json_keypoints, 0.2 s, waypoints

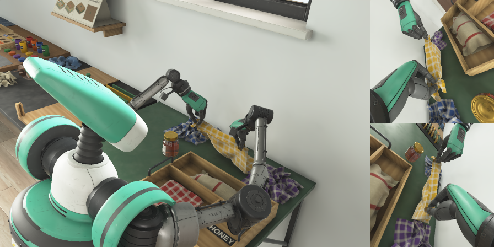R 672 -71 166, 23 -6 -97, 24 97 0, 0, tips 15 41 125, 17 53 126, 7 45 63, -10 43 56, -22 42 51. L 670 151 166, 23 6 -97, -24 97 0, 0, tips 16 -40 123, 17 -55 124, 7 -45 63, -10 -42 56, -22 -42 51. Base. Camera -243 -641 888, 62 59 -52, 70 -71 5
{"right": {"points": [644.4, -64.5, 282.4, 670.1, -80.8, 165.9, 674.9, -61.4, 166.0], "thumb": [15.2, 40.5, 125.0], "index": [16.5, 53.5, 126.2], "middle": [6.7, 44.7, 62.7], "ring": [-10.0, 42.7, 56.0], "little": [-21.8, 41.9, 50.7]}, "left": {"points": [641.8, 144.6, 282.0, 667.4, 161.1, 165.5, 672.3, 141.7, 165.5], "thumb": [16.0, -39.9, 122.8], "index": [16.9, -55.0, 124.1], "middle": [6.6, -44.9, 62.6], "ring": [-9.8, -42.5, 56.1], "little": [-21.8, -41.8, 51.2]}, "base": [0.0, 0.0, 0.000]}

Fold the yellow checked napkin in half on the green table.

{"right": {"points": [642.9, -65.2, 300.3, 669.6, -81.6, 184.0, 674.4, -62.2, 184.1], "thumb": [16.7, 60.8, 116.6], "index": [20.1, 32.2, 117.3], "middle": [6.7, 44.7, 62.6], "ring": [-10.1, 42.9, 55.9], "little": [-21.5, 41.9, 50.6]}, "left": {"points": [640.9, 144.8, 298.9, 666.9, 161.2, 182.5, 671.8, 141.8, 182.6], "thumb": [17.1, -52.6, 117.9], "index": [18.5, -43.1, 119.5], "middle": [6.5, -45.0, 62.6], "ring": [-9.8, -42.4, 55.9], "little": [-21.1, -41.2, 51.4]}, "base": [0.0, -0.1, 0.000]}
